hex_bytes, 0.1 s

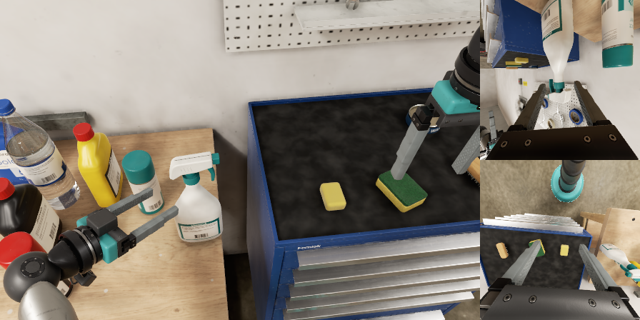R 263 382 316, 0 100 0, -99 0 -11, 80. L -155 545 368, 61 30 74, -78 3 63, 58. Camera 1638, -1 76 66, 100 1 0

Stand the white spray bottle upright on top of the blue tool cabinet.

80080080080080080000084A7FE84C8287D4830466
